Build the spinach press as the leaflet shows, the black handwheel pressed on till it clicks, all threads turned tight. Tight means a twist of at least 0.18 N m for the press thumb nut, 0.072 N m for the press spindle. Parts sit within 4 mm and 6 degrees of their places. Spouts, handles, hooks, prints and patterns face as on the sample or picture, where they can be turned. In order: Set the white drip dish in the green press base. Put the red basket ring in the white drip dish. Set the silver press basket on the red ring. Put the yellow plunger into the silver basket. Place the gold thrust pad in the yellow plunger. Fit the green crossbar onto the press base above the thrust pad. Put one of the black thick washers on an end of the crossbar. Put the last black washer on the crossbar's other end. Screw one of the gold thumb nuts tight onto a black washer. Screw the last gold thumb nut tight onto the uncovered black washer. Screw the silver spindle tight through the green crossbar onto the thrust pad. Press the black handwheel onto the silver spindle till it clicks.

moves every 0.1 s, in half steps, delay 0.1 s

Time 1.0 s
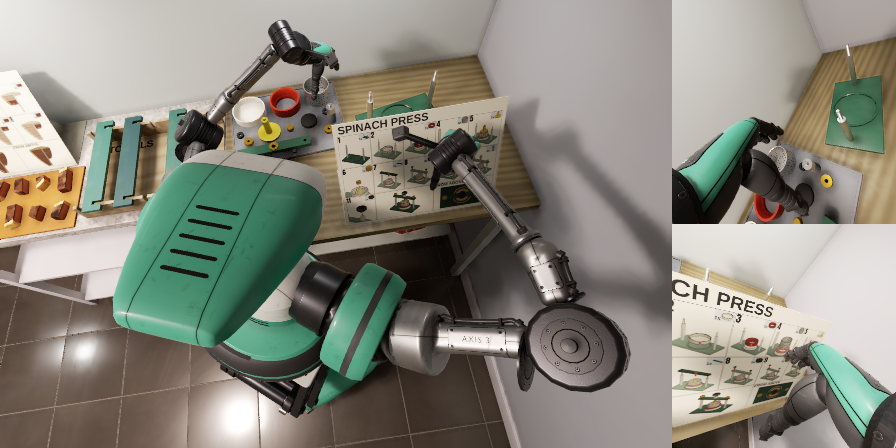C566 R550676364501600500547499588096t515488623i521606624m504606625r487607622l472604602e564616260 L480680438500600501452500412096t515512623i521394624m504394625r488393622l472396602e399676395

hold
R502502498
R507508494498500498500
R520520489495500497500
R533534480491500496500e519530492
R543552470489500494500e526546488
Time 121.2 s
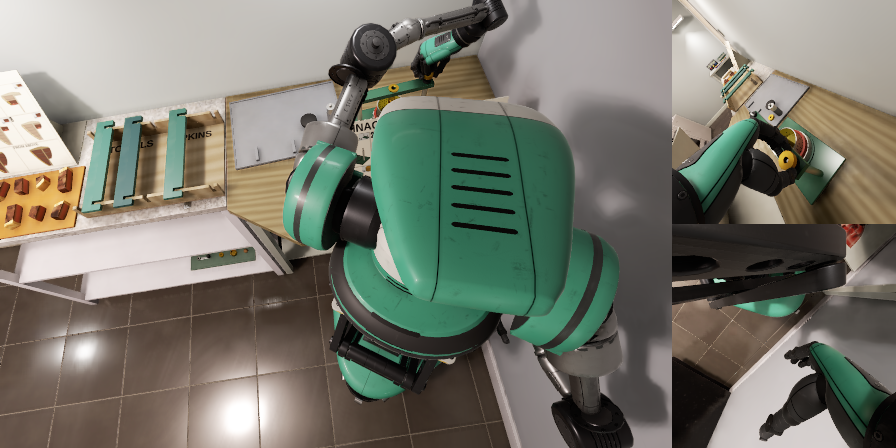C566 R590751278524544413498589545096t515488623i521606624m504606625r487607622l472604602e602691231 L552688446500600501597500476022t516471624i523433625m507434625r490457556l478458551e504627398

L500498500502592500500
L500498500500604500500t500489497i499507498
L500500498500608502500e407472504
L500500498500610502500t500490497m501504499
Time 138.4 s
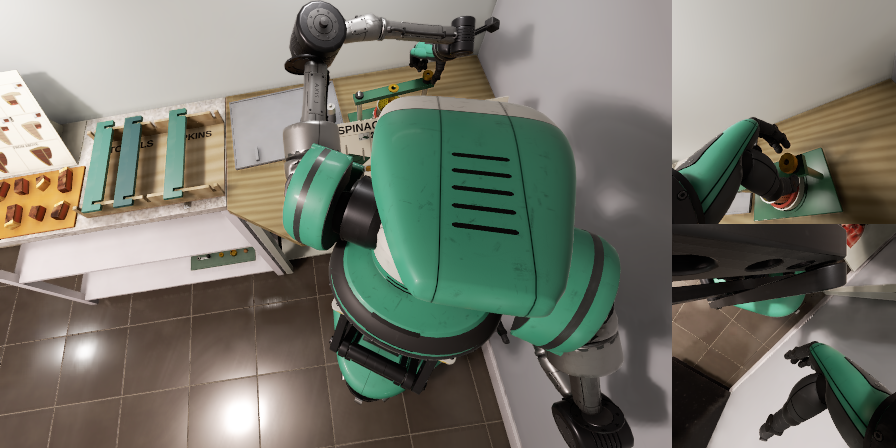C566 R590751278524544413498589545096t515488623i521606624m504606625r487607622l472604602e602691231 L551688447501600502553501415041t515481624i524425626m506425625r490459566l478461559e483616398

L502500498496390501500t500492499i500505499m500503499r500500498l501500498
L503502495498402500500t500499500i500502500m500501500r500501500l501500500
L502502498498418500500t500496500i500503500m500503500r500500499l500500499
L500500498498440500500t501493498i500504499m500505499r500500497l500500498
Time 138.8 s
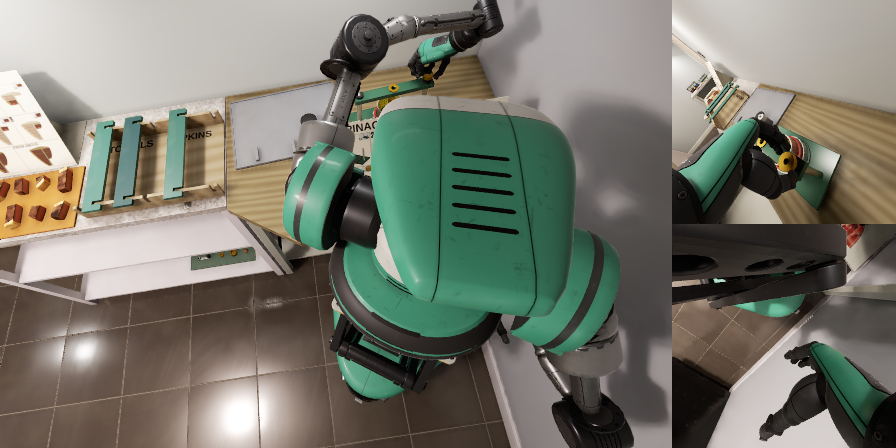C566 R590751278524544413498589545096t515488623i521606624m504606625r487607622l472604602e602691231 L551688447500600501598500481032t515476624i524430625m506428625r490460565l479461559e506626397

L500500498498462500500t501490498i500506499m500506499
L500500498500482500500t500503501i500501501m500502501r500500502l500500502
Lt500503501i500498501m500498501
Lt500498500i499500500m500499500r500500502l501500502
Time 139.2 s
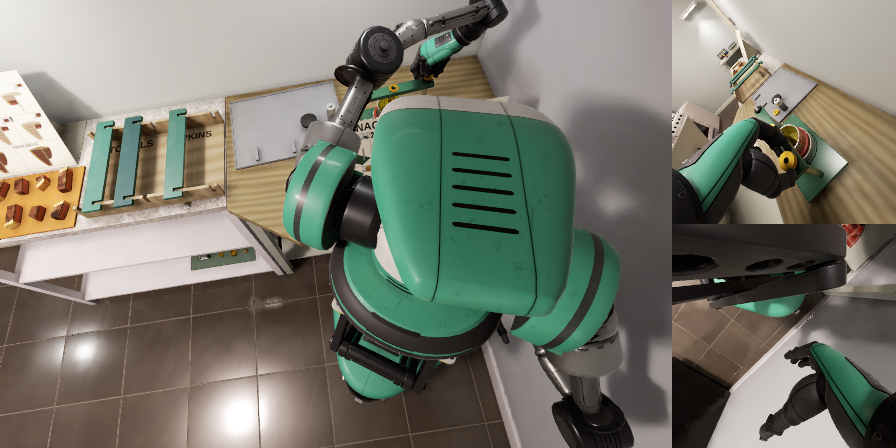C566 R590751278524544413498589545096t515488623i521606624m504606625r487607622l472604602e602691231 L551688447500600501600500499028t515475624i524432626m506432625r490460565l478461559e510629396

Lt501490498i499505499m500504499r500500497l501500497
L500498500500504500500t501488497m500506498r500500497l501500497
L500500500500516500500t500491498i500504499m500504499r500500497e486484500
L498500500500534500500t500496499i500503499m500501500r500500497l501499498
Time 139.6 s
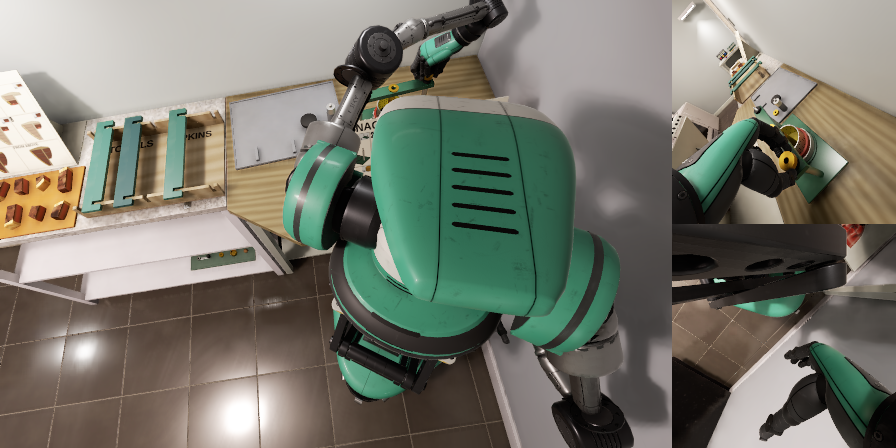C566 R590751278524544413498589545096t515488623i521606624m504606625r487607622l472604602e602691231 L552688447500600501600500496023t516472624i523433625m506434624r490460563l479461557e510629396

L498498500500558500500t500495499l501499498
L498500502502578500500t500494499r500500497l500499498e439458509
L498500502502594500500r500499497l500500498
L498500500500604500500t500492498i500503499m500502499l500500498
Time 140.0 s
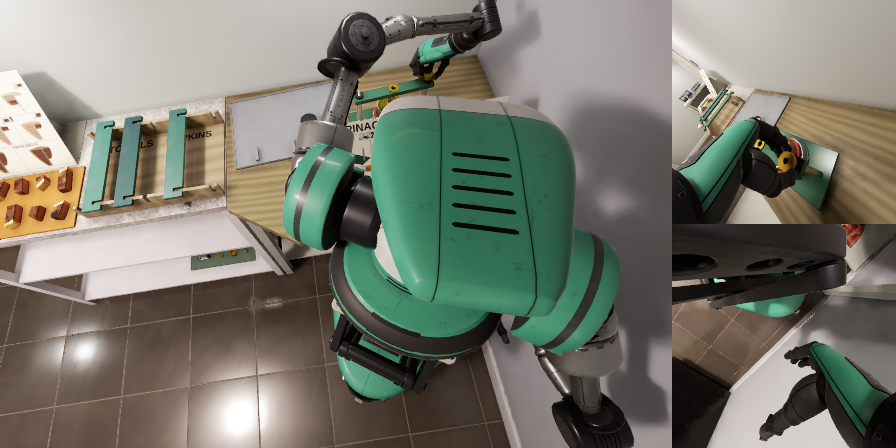C566 R590751278524544413498589545096t515488623i521606624m504606625r487607622l472604602e602691231 L551688447500600501583501444023t515473624i523434625m506434625r490460559l479460554e497620398

L498500500500608500500t501491498i500504499m500503499r500499498l500499498e403470503
L498500500500610500500t501490498r500499498l500499498
L498500502500610502500e398490495
L498500502500610500500t500490498i499504499m500504499r500499499l500499499
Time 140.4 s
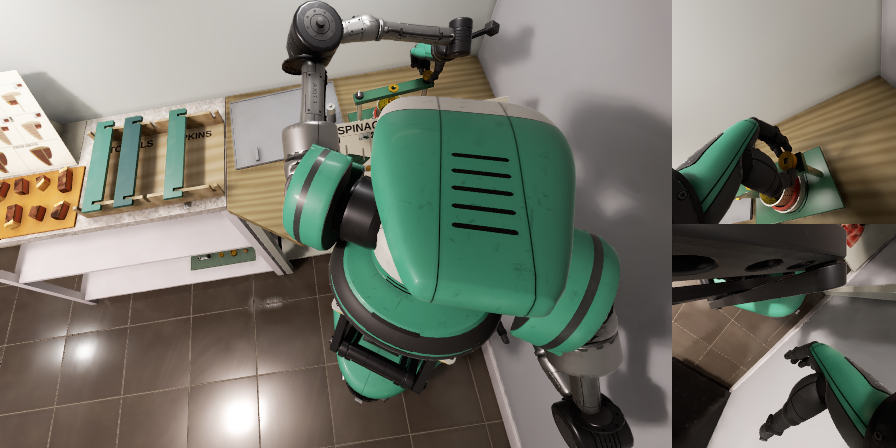C566 R590751278524544413498589545096t515488623i521606624m504606625r487607622l472604602e602691231 L551689446500600501518501402023t516472624i524434625m506434624r490458557l478459552e477616398

L498500502500610500500r500499499e403512490
L498500502500608500500
L500502502500598500500
L500502502500588500500
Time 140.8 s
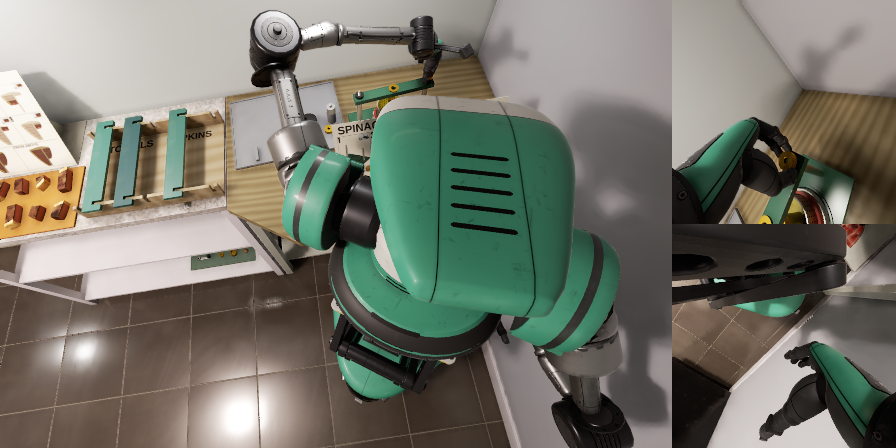C566 R590751278524544413498589545096t515488623i521606624m504606625r487607622l472604602e602691231 L551689446499600501445500417022t516471624i524434625m506434625r490457556l478458551e460620396

L500500502500582498500
L500500502500578498500t500492498m500503499e482534503
L500500502500576500500
L500500502500576500500t500493498
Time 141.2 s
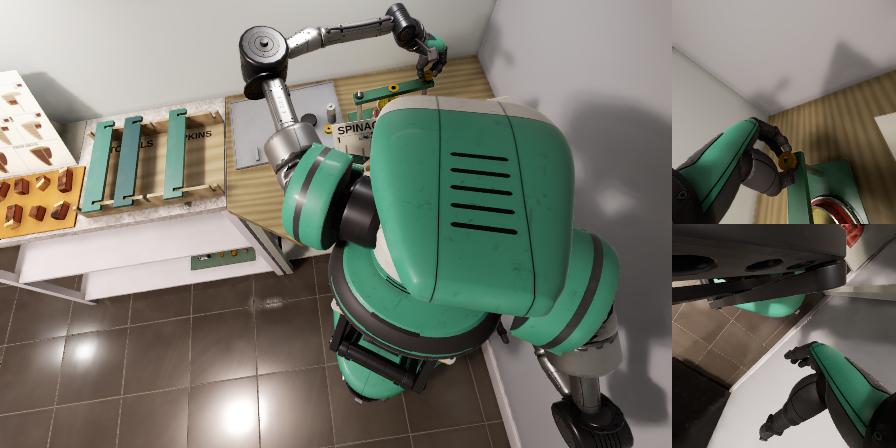C566 R590751278524544413498589545096t515488623i521606624m504606625r487607622l472604602e602691231 L551689446500600501409500459022t516471624i524434625m506434625r490457556l478458551e456627397

L500500502500582500500
L500500500500590500500
L500500500500598500500t499491498e571532524
L500500502500602500500m501504498
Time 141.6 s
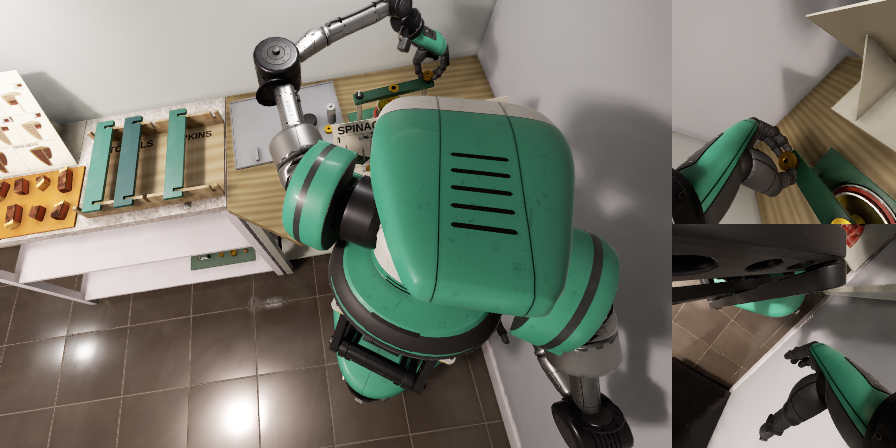C566 R590751278524544413498589545096t515488623i521606624m504606625r487607622l472604602e602691231 L551689447500600501402500521022t516471624i524434625m506434625r490457556l478458551e465636401

L502500500500594500500
L502500500500580500500t499490497i499506499m500505498
L500500500500556500500i499505499e577500501
L500500498500536502500t500493498i499503499m500503499
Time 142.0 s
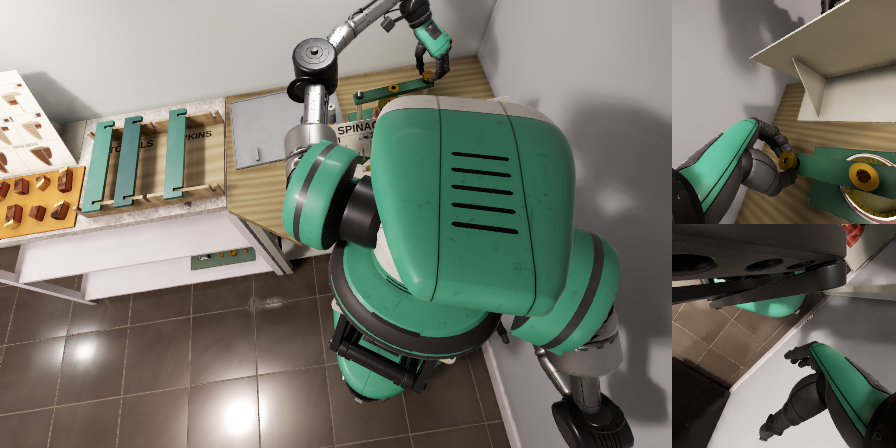C566 R590751278524544413498589545096t515488623i521606624m504606625r487607622l472604602e602691231 L551689447501600500429501570022t516472624i524434625m506435624r490457556l478458551e483639403

L500498500502518502500t500498500i500501500m500501500
L500498500500504502500t500501500i500499500m501499500
L500498500500486502500t500501500i500498500m500498500
L500500500500470502500t500502500i500498500m500497500
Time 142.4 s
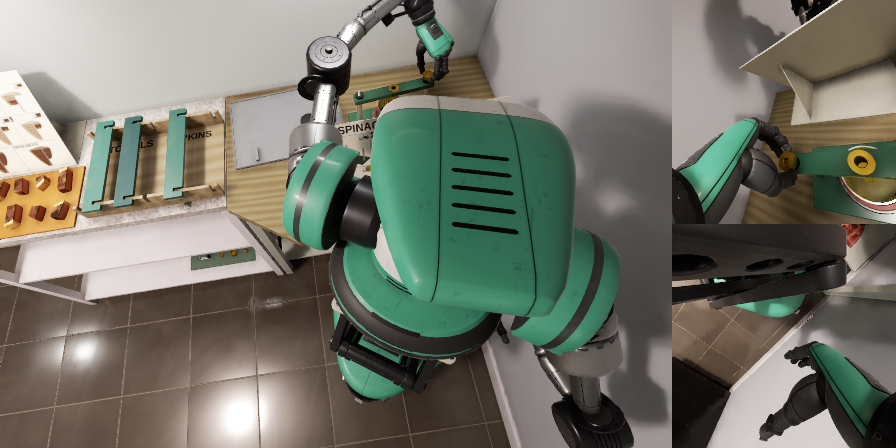C566 R590751278524544413498589545096t515488623i521606624m504606625r487607622l472604602e602691231 L551689447500600501432500573026t516474624i524433625m506433625r490457556l478458551e486638403

L498500500500446500500t500502500i500497500m500497500
L498500498500426500500t500507500i500494500m500494500r500501502l500501501
L498500498502408500500m500494500r500501504l501502503e394482486
L500500498502400500500i500496500l501502506
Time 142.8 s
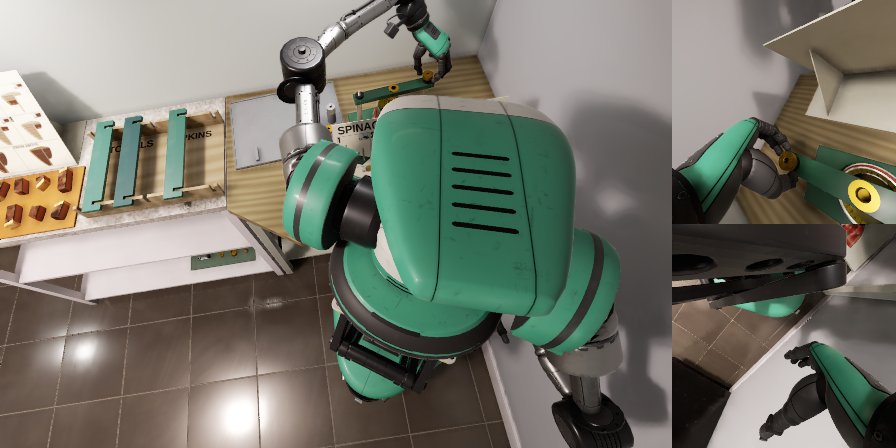C566 R590751278524544413498589545096t515488623i521606624m504606625r487607622l472604602e602691231 L551689447499600501405499532037t515479624i524427625m506428625r490458558l478459552e468636402

L500498498500402498500r500501506l500501504e425460476
L502498498500410498500i500499500
L502498500502418498500r500501505l500500502
L500502500502422498500r500500502
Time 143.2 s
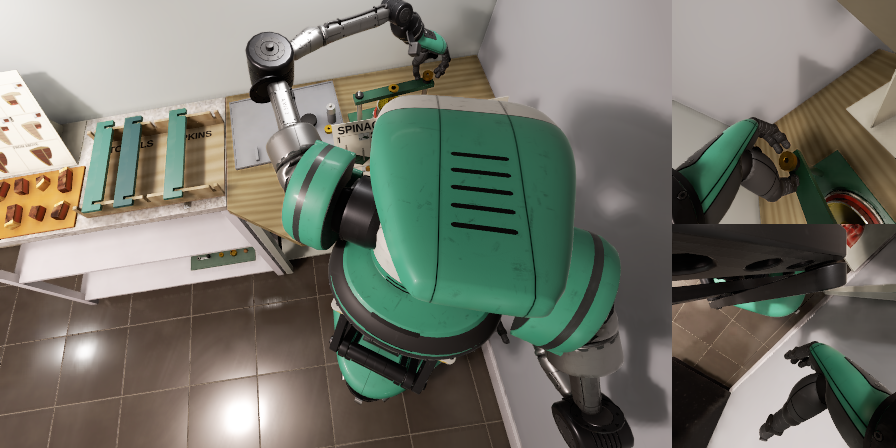C566 R590751277524544413498589545096t515488623i521606624m504606625r487607622l472604602e602691231 L551689446500600501406500467040t515481624i524426625m506425625r490460564l478460557e457628398

L500498500500424498500r500500502
L500498500500424500500l501500501
L500498500500418500500e524472500
L502498500500410500500l500500501
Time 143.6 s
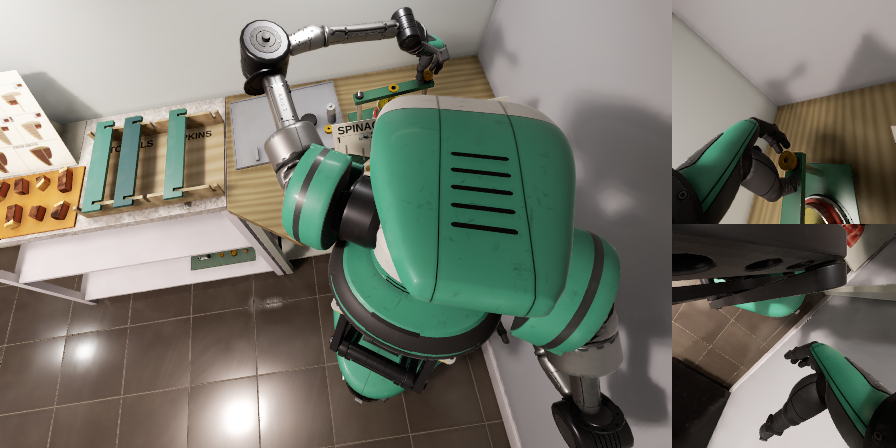C566 R590751278524544413498589545096t515488623i521606624m504606625r487607622l472604602e602691231 L551689446500600501437501423041t515481624i524426625m506425625r490460566l479460558e458621396

L500500502500402498500
L500498502502394500500l500501501
L500500502500388500500e597482510
L502498500500388500500
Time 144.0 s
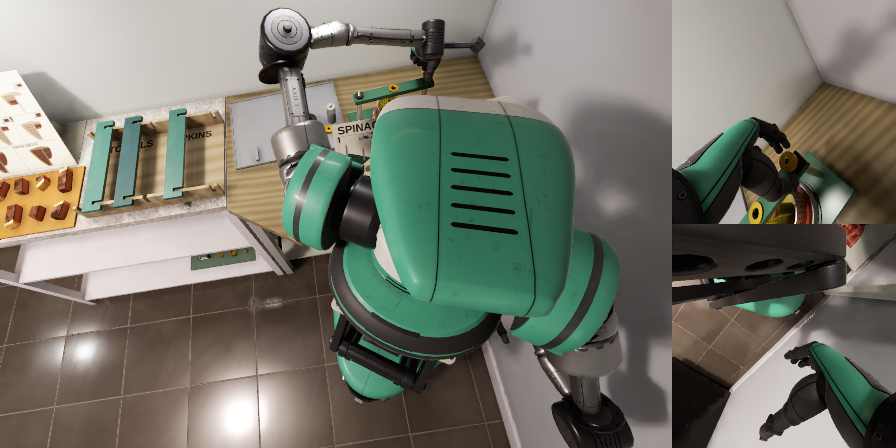C566 R590751278524544413498589545096t515488623i521606624m504606625r487607622l472604602e602691231 L551689446501600501506501400041t515481624i524426625m506425625r490460566l479461559e473617398

L502498500500388500500
L502500498498388500500t500497500i500502500m500502500e606514500
L502502498496388501500i500501500m500501500
L501500496496390501500t500492499i500503500m500503500r500500498l500499498
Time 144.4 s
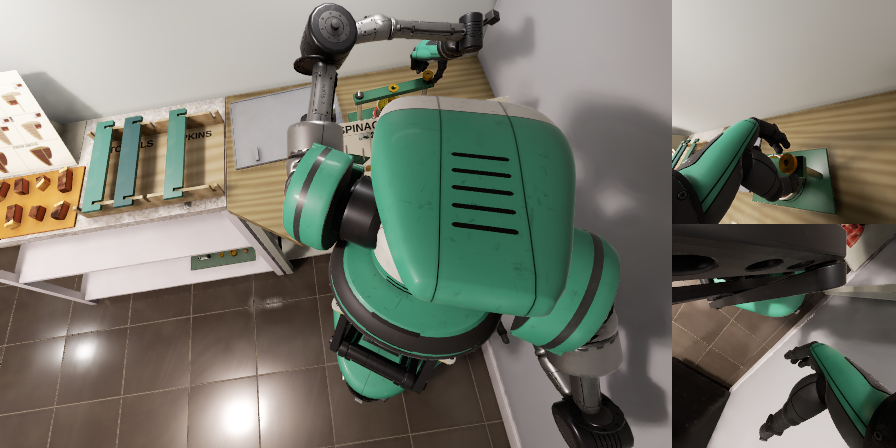C566 R590751278524544413498589545096t515488623i521606624m504606625r487607622l472604602e602691231 L551688447501600502576501435037t516479624i524427625m506427625r490460566l479461560e494619398

L501502496498402500500t499500500i500500501m500500501r499500500l501500500
L500500498498418500500t500496500i500502500m500502500r500500499l500500499
L500500498498442500500t500500501i500502500m500502500r500500501l500500501e547526488
L500500498498462500500t500497501i500506500m500505500r500500501
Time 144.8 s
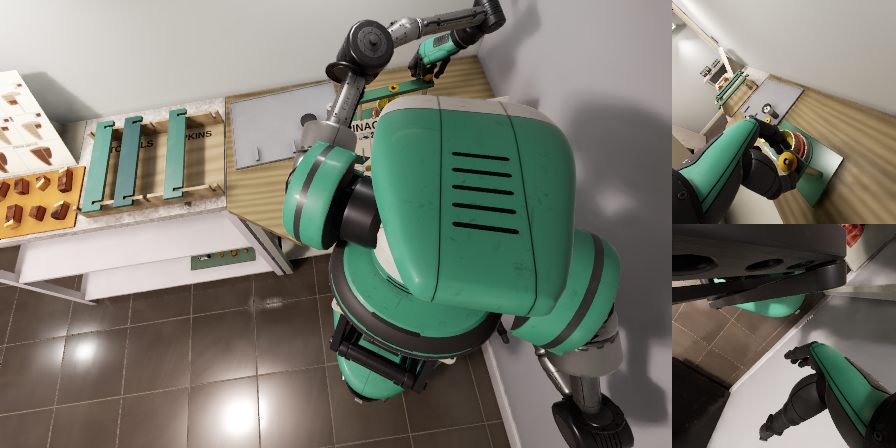C566 R590751278524544413498589545096t515488623i521606624m504606625r487607622l472604602e602691231 L551688447500600501599500486033t515476624i524428625m506428625r490460565l479461559e505626397

L500498500500482500500t500497500
Li500504500m500504500
L498500500500500500500t500495499m500501500
Lt500491498i500503499m500503499r500500498l501500498
Lt501488497i499505498m500504498r500500497
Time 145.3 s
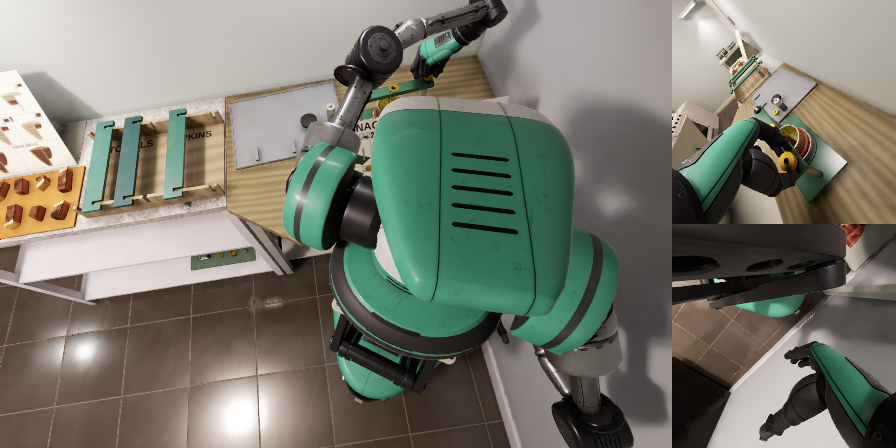C566 R590751278524544413498589545096t515488623i521606624m504606625r487607622l472604602e602692231 L551688447500600501600500498026t515474624i524433626m506433625r490460566l478461559e510629396

Ll501500497
L498500498500510500500t501488497i499505499r500500497
L498500498500524500500r500500497l501500498
L498500500500546500500l500500498
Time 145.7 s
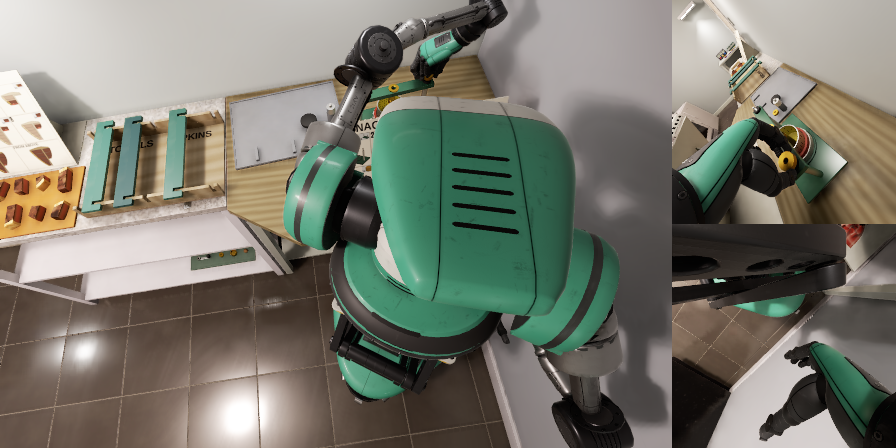C566 R590751278524544413498589545096t515488623i521606624m504606625r487607622l472604602e602692231 L551688447500600501600500493023t516472624i523434625m506435624r490460562l479461556e508627397

L498500500502568500500r500500497l500500498
L498500500502586500500e430456508
L498500500500600500500m500503500r500499497l500499498
L498500500500608502500
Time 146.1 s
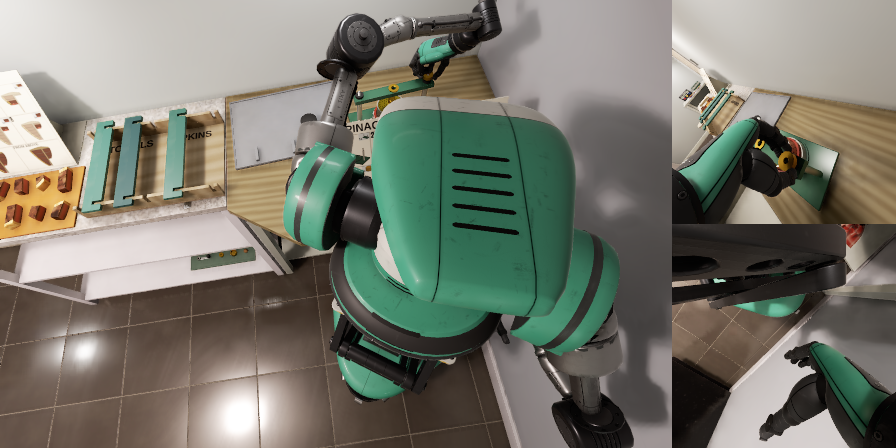C566 R590751278524544413498589545096t515488623i521606624m504606625r487607622l472604602e602691231 L551689446500600501583500445023t516472624i523434625m506435624r490460559l479461554e495620398

L498502502500612502500e401474501
L498502502500612500500t500490498m500502499r500499498l500499498
L498502502500612500500i500504499e396500496
L498502502500610500500t499491498i500503499m500501499
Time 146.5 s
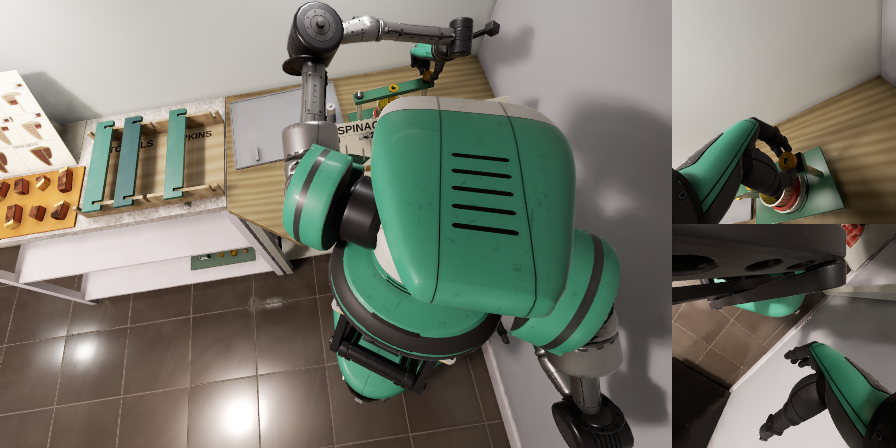C566 R590751277524544414498589545096t515488623i521606624m504606625r487607622l472604602e602691231 L551689446500600501518501402023t516472624i523434625m506435625r490459557l478459552e474617398

L498502500500610500500t499492498m500501500r499498499e409518489
L498502502500604500500t499493498m500501500r499499500
L500502502500596500500l500500501
L500502502500586500500t500492498i499504499m500502499
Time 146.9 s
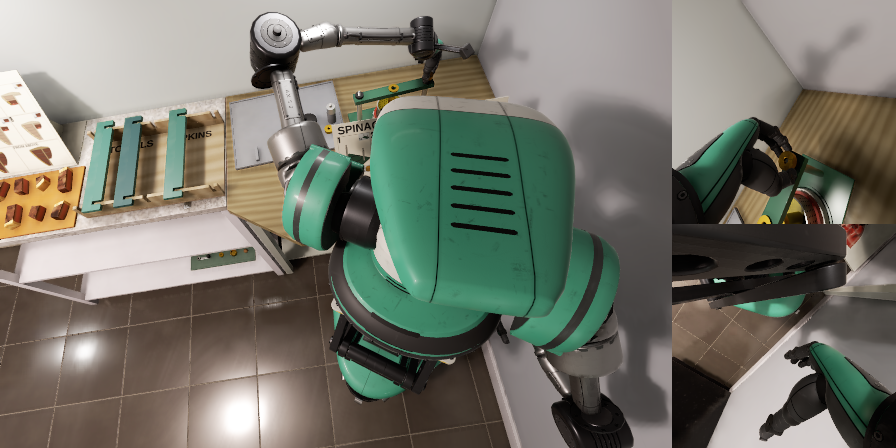C566 R590751278524544413498589545096t515488623i521606624m504606625r487607622l472604602e602691231 L551689446499600501445500417023t515472624i524433625m506434625r490457556l478459551e459622397

L500502502500580498500t500491498i499505499m500503499e476532500
L500502502500576498500t500490498m500504499l501500499
L500500502498574498500i499506499r500499499
L500500502498578500500
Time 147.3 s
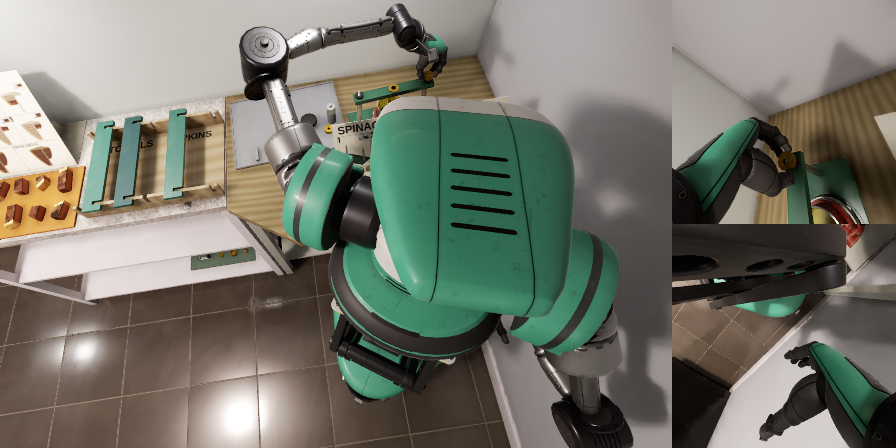C566 R590751278524544414498589545096t515488623i521606624m504606625r487607622l472604602e602691231 L551689446500600502409500459023t515472624i524434625m506434625r490458557l478459551e456629398

L500502502500586500500e536538518
L500502502500594500500t500492498i500504499m500502499
L500500502500602500500t500494498i500503499
L500502502500598498500t500495499i500502500m500501500r500500501l500500501
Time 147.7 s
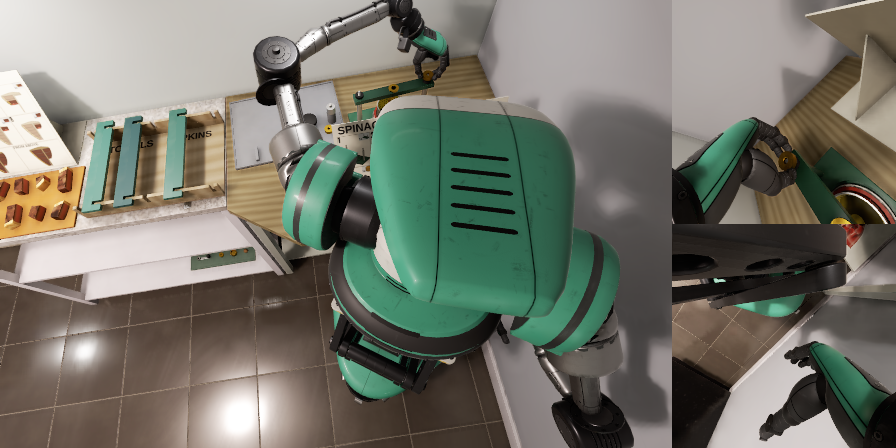C566 R590751277524544413498589545096t515488623i521606624m504606625r487607622l472604602e602691231 L551689447500600501402499521023t515471624i524433625m506434625r490457556l478459551e467637402

L502500500500588498500t500496499m500501500r500501502l500500502e602510513
L502500500500568500500t499494499i499504499m500502500
L502500500500546502500
L500500498500526502500t499497499i500502499m500501499r500500499l500500499
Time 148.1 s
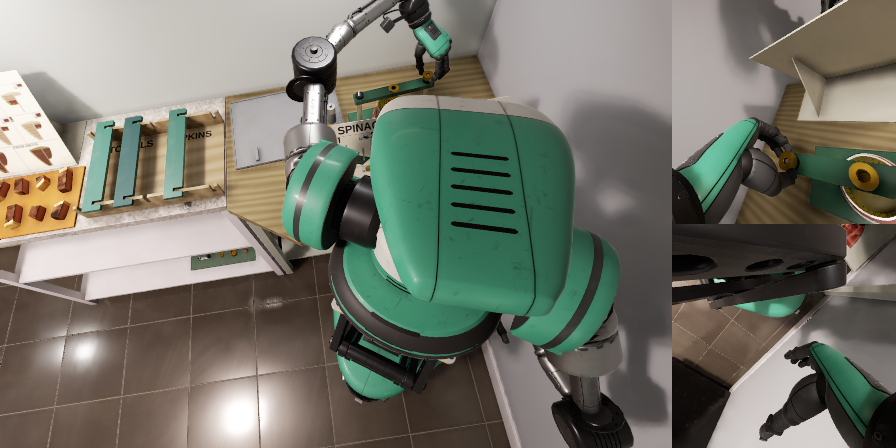C566 R590751278524544413498589545096t515488623i521606624m504606625r487607622l472604602e602691231 L551689447501600501429500570023t516472624i524434626m506434625r490458558l478459552e484639403

L500498500t500499500i500499500m500499500
L500498500500494502500t500501500i500498501m500498500
L500498500500480502500t500501500i500497500m500498500
L500500500500458502500t500502500i500497500m500497500
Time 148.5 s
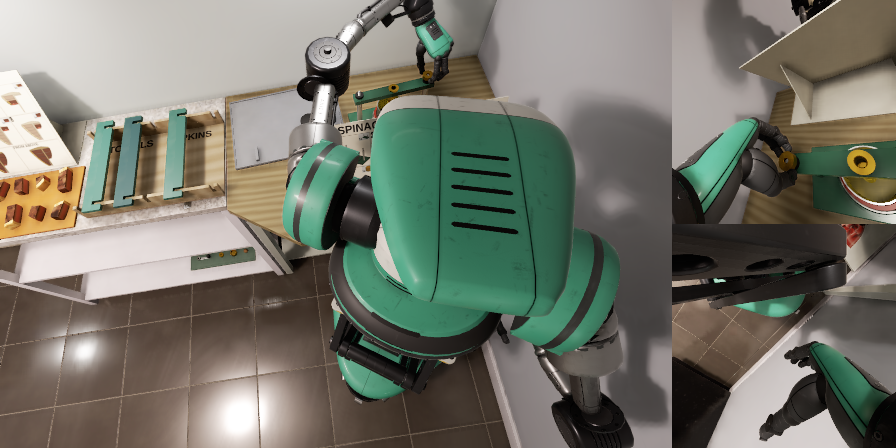C566 R590751278524544413498589545096t515488623i521606624m504606625r487607622l472604602e602691231 L551689447501600501431500573026t515474624i524432626m506433625r490458557l478459551e484639403

L500500500500436500500t500503500i500496500m500496500
L498500498500416500500t500507500i500494500m500494500r500502502l500500501e399482489
L498498498500402500500r500501506l501502506
L498498498500400500500r500501506l501502505
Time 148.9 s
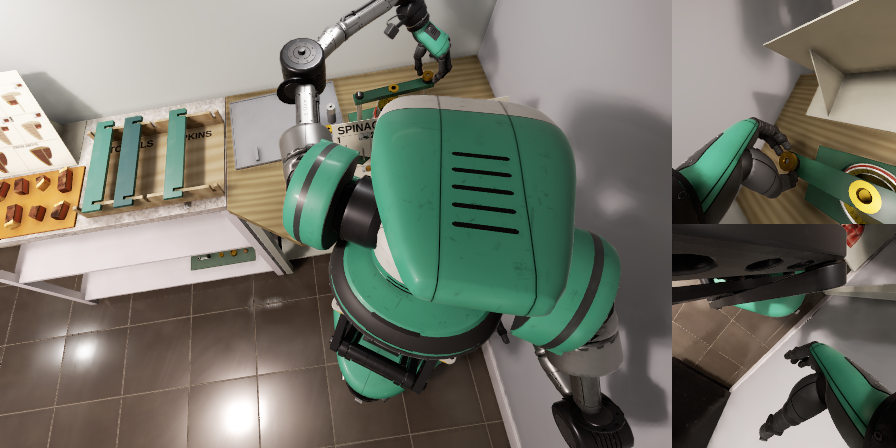C566 R590751278524544413498589545096t515488623i521606624m504606625r487607622l472604602e602691231 L551689447499600501405499532036t515478624i524427626m506428625r490459558l478459552e466635401

L500500498502406498500l501501502e435462479
L502500500502414498500r500500502l500500502
L502500500500420498500r500500502
L500500500500424500500m500499501r500500502l500500503
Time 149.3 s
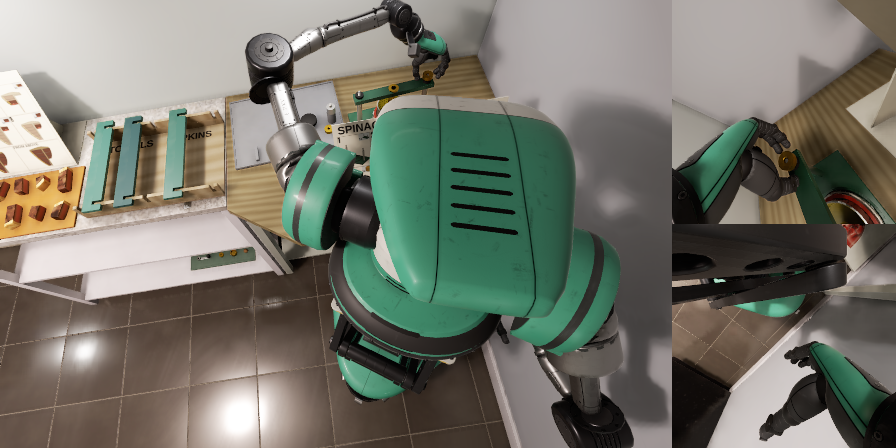C566 R590751278524544413498589545096t515488623i521606624m504606625r487607622l472604602e602691231 L551689446500600501406500467041t515481624i524425626m506426625r490459563l478461557e456628397

L500498500500424500500r500500502
L500498500502420500500e521456494
L500500500502416500500l501500501e529474501
L502498500500408498500
